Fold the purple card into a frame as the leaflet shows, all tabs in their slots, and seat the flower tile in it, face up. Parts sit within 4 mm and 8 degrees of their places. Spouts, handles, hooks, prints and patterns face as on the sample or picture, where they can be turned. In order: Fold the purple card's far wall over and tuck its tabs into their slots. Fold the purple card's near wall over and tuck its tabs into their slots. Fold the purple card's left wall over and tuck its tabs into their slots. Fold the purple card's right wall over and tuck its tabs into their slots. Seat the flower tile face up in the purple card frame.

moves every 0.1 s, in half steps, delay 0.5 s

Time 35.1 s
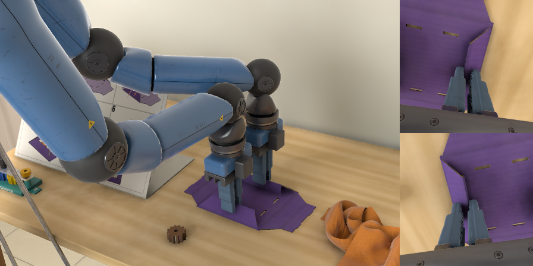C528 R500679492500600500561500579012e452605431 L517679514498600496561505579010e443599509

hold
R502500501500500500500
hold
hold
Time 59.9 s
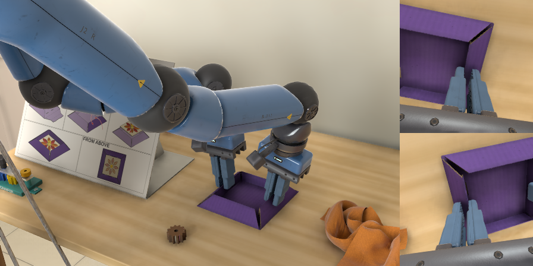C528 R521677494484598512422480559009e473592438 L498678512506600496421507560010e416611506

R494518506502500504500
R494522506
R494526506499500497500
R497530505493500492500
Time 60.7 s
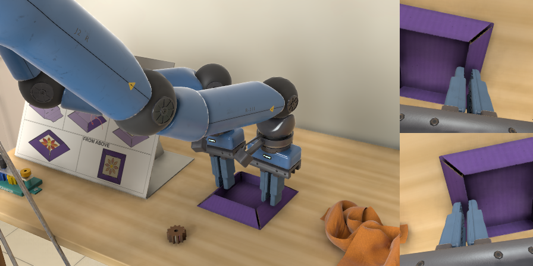C528 R520678495495600504421493560010e470594440 L498678512506600496421507560010e416610506

R500504500 L502502501
hold
hold
hold
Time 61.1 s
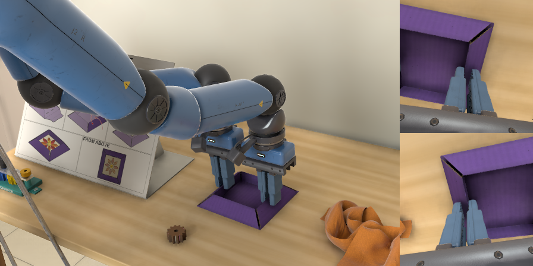C528 R520679495505600497421506560010e467594442 L498678512506600496420507560010e416610506

R500504500502500501516 L500502500500500500516
hold
hold
hold
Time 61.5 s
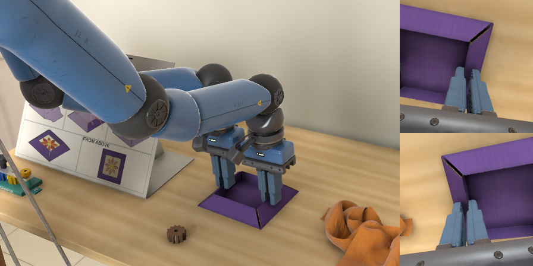C528 R520679495505600496421507560009e466595441 L498678512505600496420506560010e416611506

hold
hold
R498494499 L500494500
R498484499 L500484500
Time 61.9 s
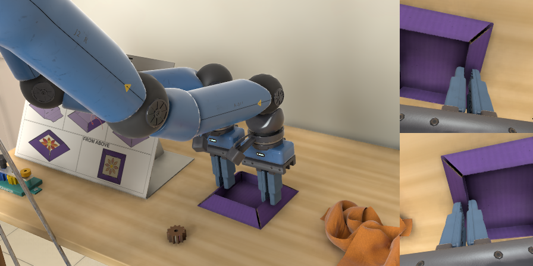C528 R520679495505600496421506560009e466595441 L498678512505600496420506560010e416611506

R501474498 L497474501
R505466496 L495466504
R505470496 L495470504
L497486501
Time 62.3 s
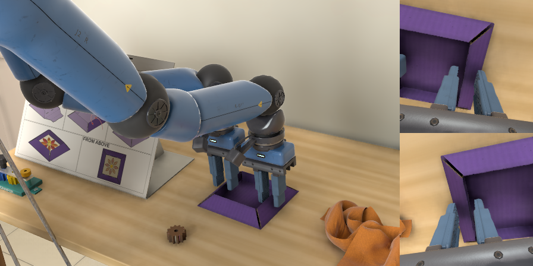C528 R521679495505600497421506560025e466595441 L498679512505600496421506560026e416611506

R500498500
L500500500
hold
hold
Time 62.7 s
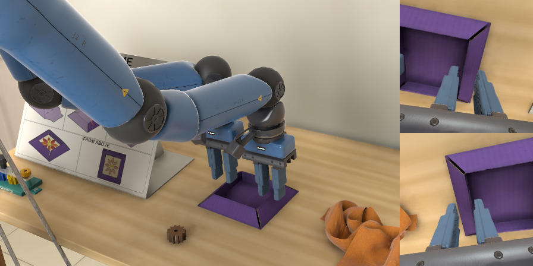C528 R521674494505600497421506560025e465597439 L498673512505600496421507560026e415611506

hold
R498498499 L498498499
hold
hold
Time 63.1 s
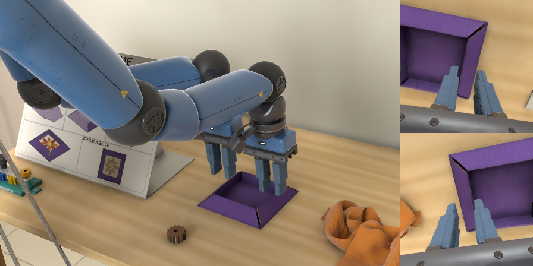C528 R521672494505600497421506560025e465597439 L497672512505600496421506560026e415611506

hold
R500496500 L500496500
R500484500e500484500 L500486500e500484500
R498468499e500466500 L500470500e500466500
R498456499e500456500 L500456500e500458500
R498448499e498460499 L498446499e500458500
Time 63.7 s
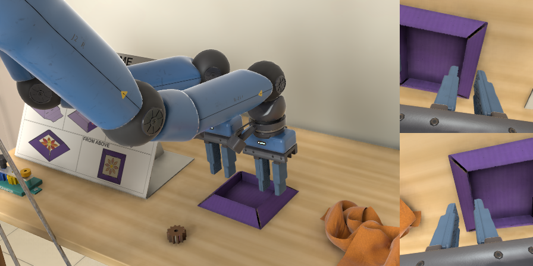C528 R521672494505600497421506560025e464597439 L497671512505600496421507560026e414611506

R500450500e500460500 L498448499e500460500
R500456500e500460500 L500458500e500460500
R500462500e502460501 L500464500e500460500
R500462500e500460500 L500462500e500460500
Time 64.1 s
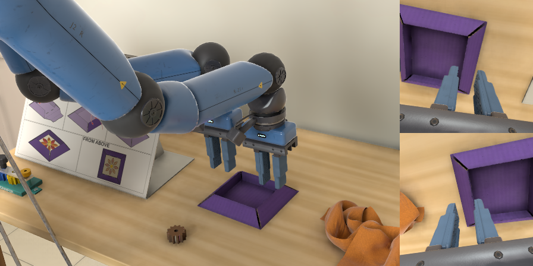C528 R521667494505600497421506560025e464594439 L497666512505600496421507560026e414607506

R500460500e500460500 L500460500e500460500
R500462500e502458501 L500462500e500460500
R500474500e502458504 L500474500e500460500
hold
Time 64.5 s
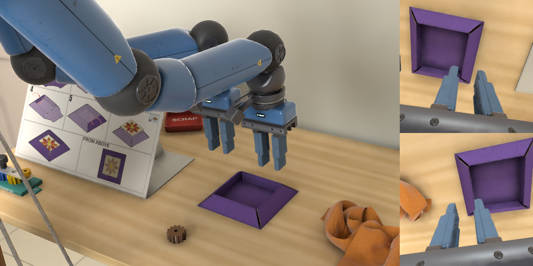C528 R521656494505600497421506560025e464585438 L497656512505600496421507560026e414598506

hold
hold
hold
R498498499
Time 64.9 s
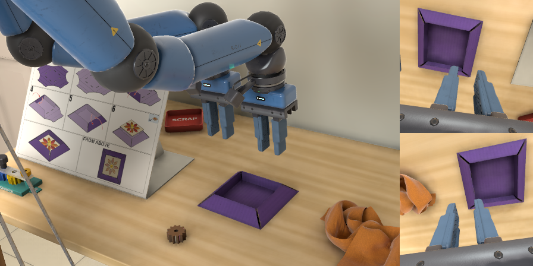C528 R521648494505600497421506560025e464576439 L497648512505600496421507560026e414589506

R499498493 L498496503
R502498476 L498490524
R505498455 L497484549499502502500
R509500436 L492478574499508506500
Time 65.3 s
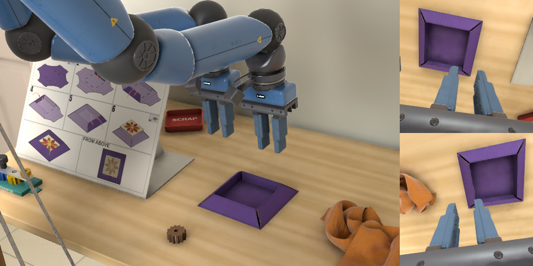C528 R521648494505600497421506560025e465573439 L497647512505600496421507560026e414587506

R509500424 L488476590499516506500
R509500427 L481478598499520506500
R509500436 L475482601501520507500
R507500451 L469488600501518507500
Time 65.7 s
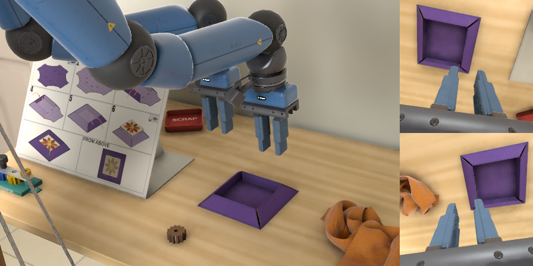C528 R521647490505600497421506560025e464574437 L497646516505600496421507561026e415587506

R504500465 L462494598500518504500
R501500482 L456502597500520504500
L451506594501520503500
L445512588501520503500
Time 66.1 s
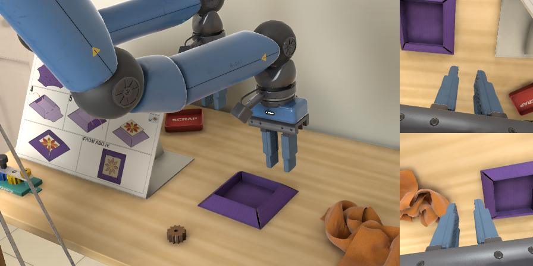C528 R524647475505600497421506560025e460580427 L494641536500600494428504570026e418585511

L440518585502520501505
L437522582503520499500
R500498500 L436526576503518499500
L433530573503518499500
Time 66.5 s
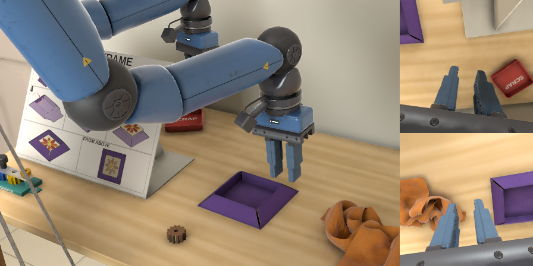C528 R524648468505600497421506560025e458582422 L485641558496600494439502579026e420584518

L433534573504520498500
L433536570504520498500
L432538567504520498500
L431542564505518496500
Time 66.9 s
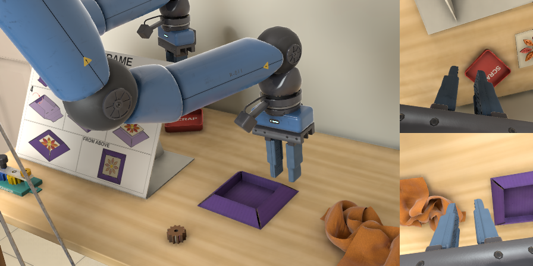C528 R524647469505600497421506560025e458582423 L472645576495600495452502588028e417584524

L434544559503516495500
L445542552502510497500
L457536542504504498500
L470534529
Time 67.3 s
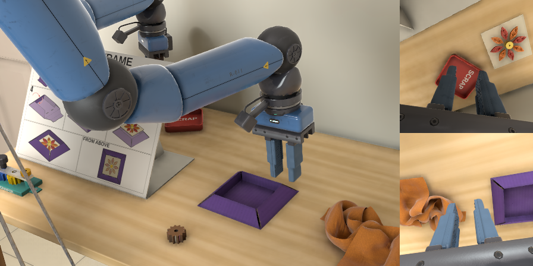C528 R524647468505600497421506560025e458581423 L457653592496600497465502594031e413583528

L481526517
L492514507
hold
hold
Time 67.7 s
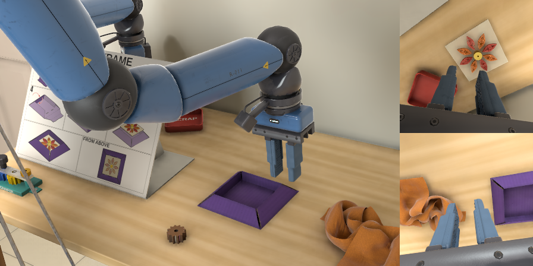C528 R524647469505600497421506560025e458581423 L443662605499600499475501597031e411582535

hold
L501512498
L501526498
L499534497
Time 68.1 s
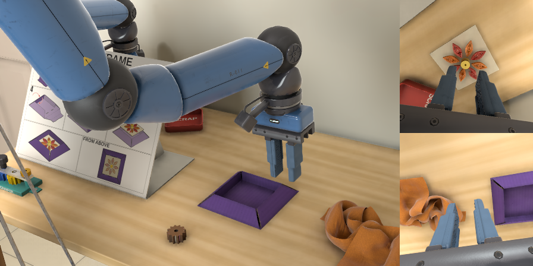C528 R524647469505600497421506560025e458581423 L440667608500600500475500597031e410580539

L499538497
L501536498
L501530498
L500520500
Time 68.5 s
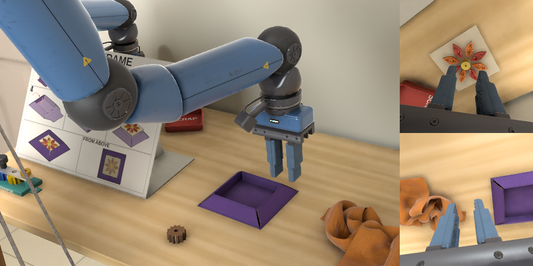C528 R524647468505600497421506560025e458581423 L440669608500600500475500597031e411580540

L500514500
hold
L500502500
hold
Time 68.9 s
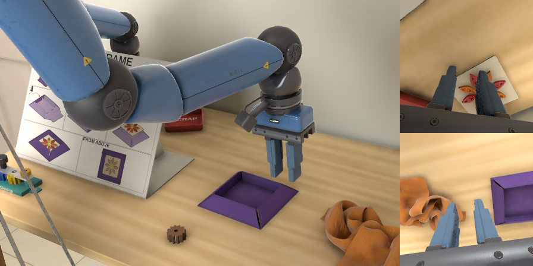C528 R524647469505600497421506560025e458581423 L440677607500600500475500597031e413577544

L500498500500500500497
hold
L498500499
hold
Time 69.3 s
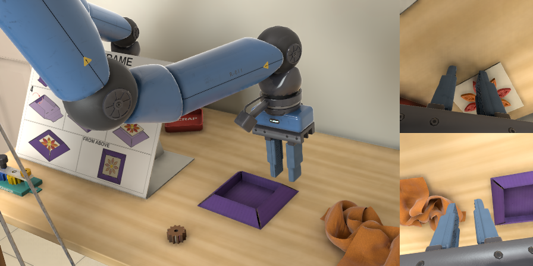C528 R524647469505600497421506560025e458581423 L440680607500600500475500597031e414575547

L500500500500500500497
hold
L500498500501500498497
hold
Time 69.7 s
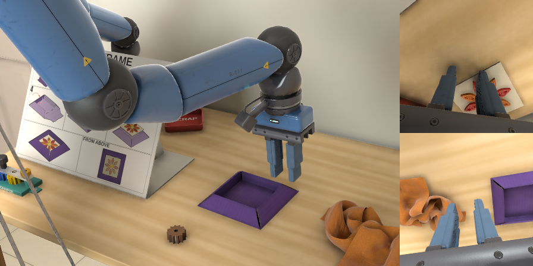C528 R524647469505600497421506560025e458581423 L440680607500600500475500597027e414575547

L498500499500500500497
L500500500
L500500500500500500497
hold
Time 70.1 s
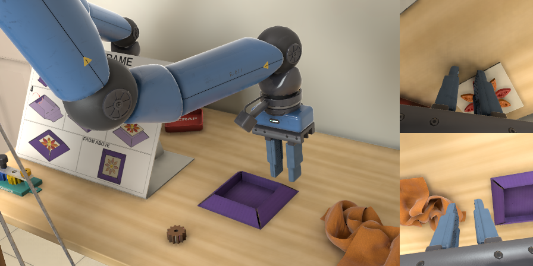C528 R524647469505600497421506560025e458581423 L440680607500600500475500597021e414575548

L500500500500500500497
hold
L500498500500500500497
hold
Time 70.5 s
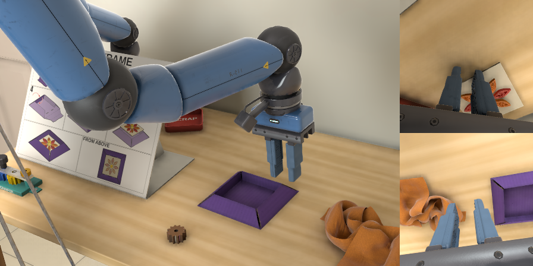C528 R524647468505600497421506560025e458581423 L440680607500600500475500597015e414575547

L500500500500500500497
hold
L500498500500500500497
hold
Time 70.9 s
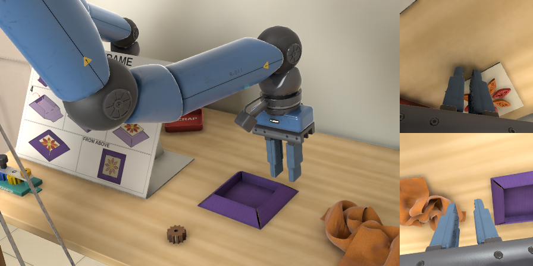C528 R524647469505600497421506560025e458581423 L440680607500600500475500597009e414575547

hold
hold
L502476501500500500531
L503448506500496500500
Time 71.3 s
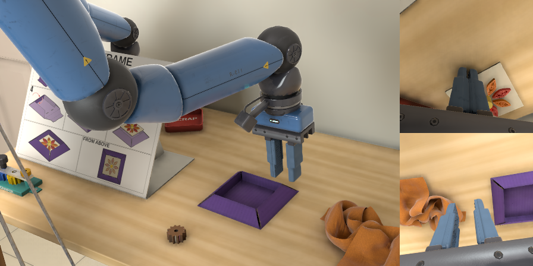C528 R524647469505600497421506560025e458581423 L440680607500600500475500597000e414575547

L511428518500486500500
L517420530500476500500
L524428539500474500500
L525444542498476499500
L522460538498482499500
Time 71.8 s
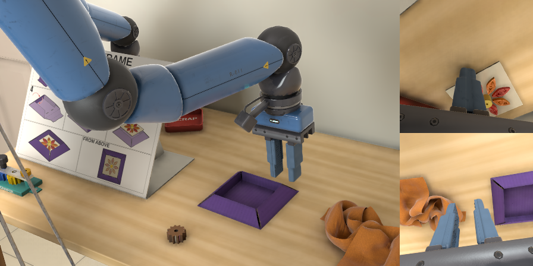C528 R524647469505600497421506560025e458581423 L440678608500600500475500597000e413576545

L515474529499488502500
L509486517500494500500
L502494504
hold
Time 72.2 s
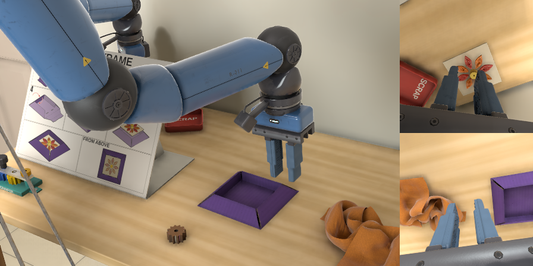C528 R524647468505600497421506560025e458581423 L444662613500600501461500592031e413577544

hold
R500500500
R500510500e500510500 L500510500e502510501
R500526500e500526500 L500526500e502526501
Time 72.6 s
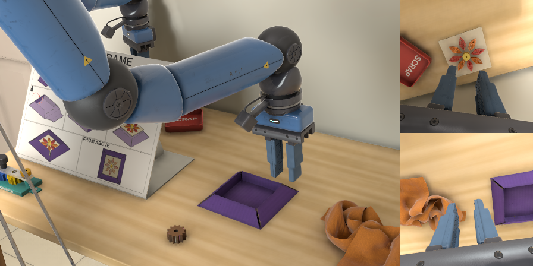C528 R524647469505600497421506560025e458581423 L447656620500600500452500588031e416573550

R500540500e500538500 L500540500e502536501
R500546500e502540501 L500546500e502538504
R500546500e502540501 L500546500e502538504
R500538500e500540500 L500538500e500540500
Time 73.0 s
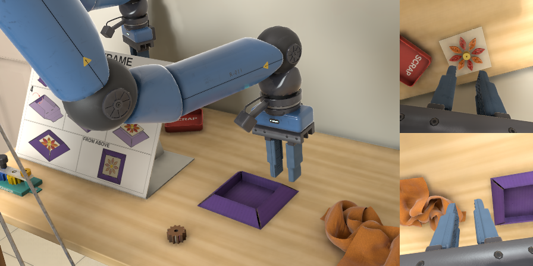C528 R524647468505600497421506560025e458581423 L447656620500600500452500588031e416573550

R500522500e500536500 L500522500e499540495
hold
hold
hold
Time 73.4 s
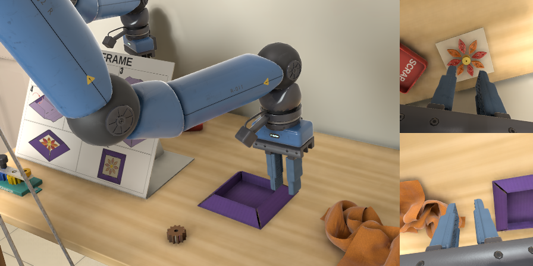C528 R524656469505600497421506560025e458588423 L447664620500600500452500588031e416580551

hold
hold
L500516500
L502534501
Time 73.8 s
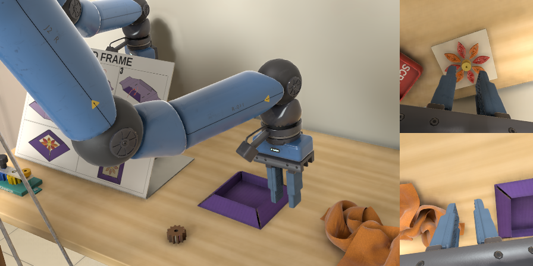C528 R524661469505600497421506560025e458595423 L447669620500600500452500588031e416587550

L500540500
L500538500501500503500
L500532500
L500520500
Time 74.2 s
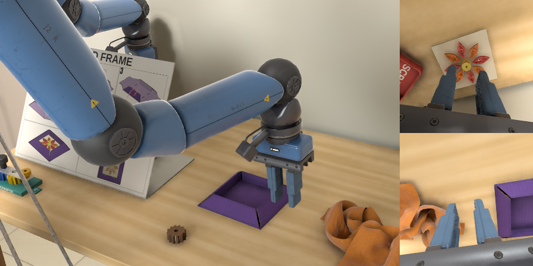C528 R524661469505600497421506560025e458595423 L447669620500600500452500588031e416587550

L500510500
hold
hold
L498498499500500500497
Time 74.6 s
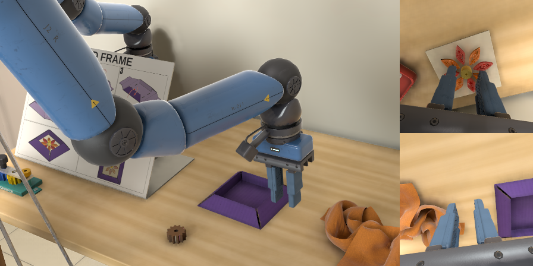C528 R524661469505600497421506560025e458595423 L447677620500600500452500588031e418583555

hold
hold
L500500500500500500497
hold
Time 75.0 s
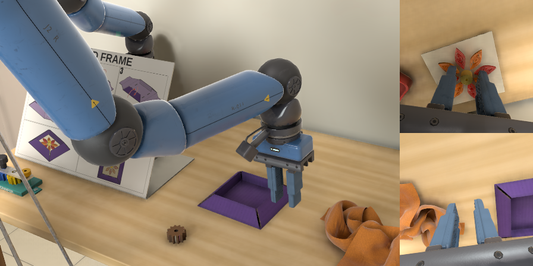C528 R524661469505600497421506560025e458595423 L448680620499600500452500588031e420580558

L500500500500500500497
hold
L500498500501500498497
hold
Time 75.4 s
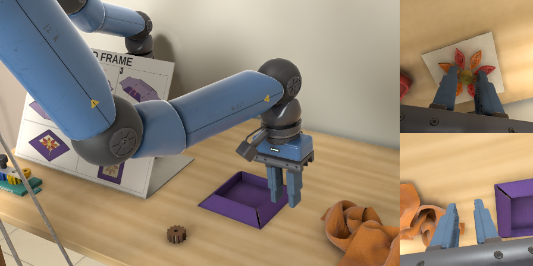C528 R524661469505600497421506560025e458595423 L447680620499600500452500588028e419581557

L498500499500500500497
hold
L500500500500500500497
hold
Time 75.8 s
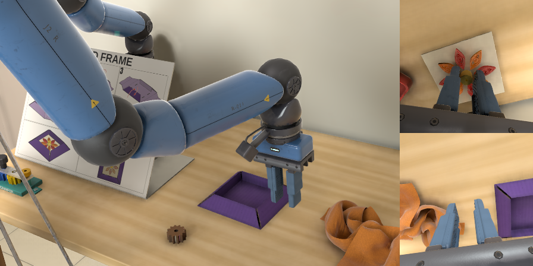C528 R524661469505600497421506560025e458595423 L447680620499600500452500588022e420580558

hold
hold
hold
L500476500
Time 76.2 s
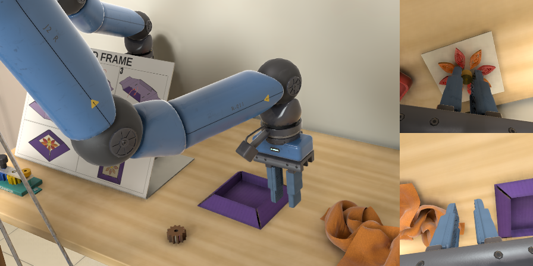C528 R524661469505600497421506560025e458595423 L447680620500600500452500588016e419581557

L500448496499500502500
L509428484497500505500
L521418471498500508500
L542430455497502510500
L564450440497502510500
L574468434497502510500
L576480431496502507500
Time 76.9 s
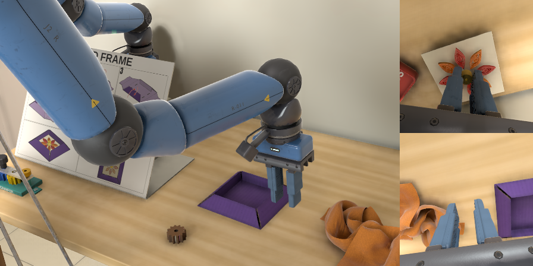C528 R524661469505600497421506560025e458595423 L448673619499600500452500588016e417585553

L576488428497502505500
L576494428498502503500
L573496424
L571498423497502501500
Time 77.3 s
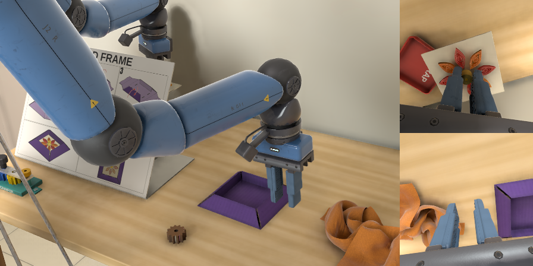C528 R524661468505600497421506560025e458595423 L458659609492600498453498588016e420589544

L571502421
L569502420498502499500
L564504417
L560504415501502498500
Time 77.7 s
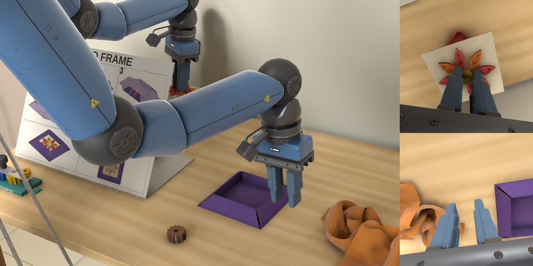C528 R524661469505600497421506560025e458595423 L475657593488599497454497589016e427589538

L557504413
L553506411500502496500
L550508409
L543510405500502496500
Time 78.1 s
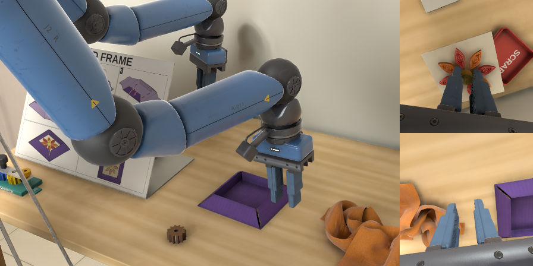C528 R524661469505600497421506560025e458595423 L491658575487599496455498589016e433589532

L538510402501502494500
L531512400499502493500
L523514398499502493500
L514514398501502494500
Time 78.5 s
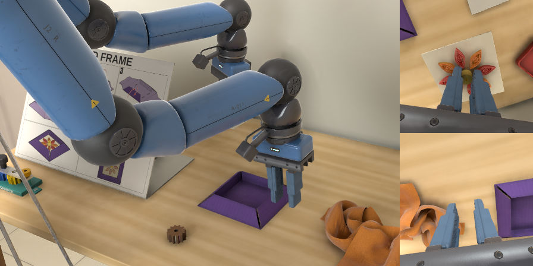C528 R524661469505600497421506560025e458595423 L503659556489599497457498590016e437589524

L504518401501502494500
L497522404501502494500
L488524415501500494500
L485524434501500494500
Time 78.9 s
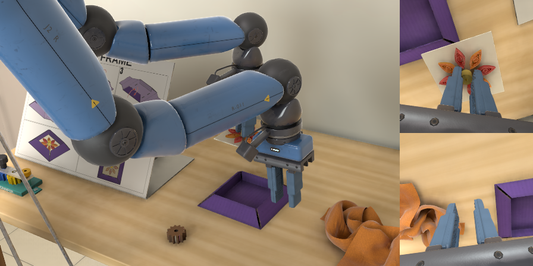C528 R524661469505600497421506560025e458595423 L511662534493600498458499591016e439590516

L485528457
L490526473
L494516487
hold
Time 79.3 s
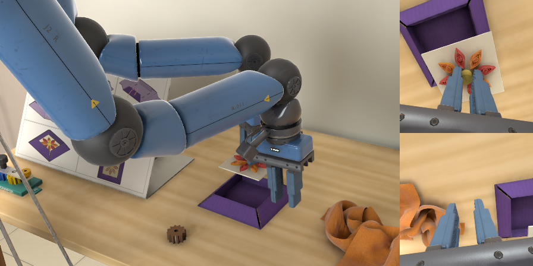C528 R524661469505600497421506560025e458595423 L512666512497600500459499591016e435593507

hold
L499500502
hold
L501502503
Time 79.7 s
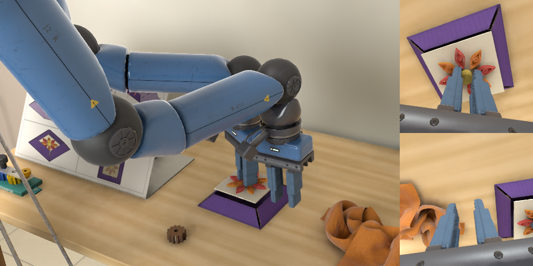C528 R524661469505600497421506560025e458595423 L509672503499600500459499591016e431595503

L502506504499500497500
L501508503
L499510502
L500510500
L500512500
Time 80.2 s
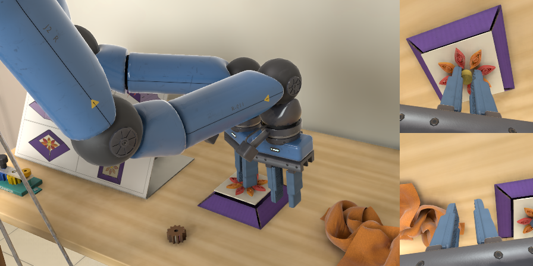C528 R524661469505600497421506560025e458595423 L509672503499600500459500591016e431595503

L500516500
L500518500
L500516500
L500514500
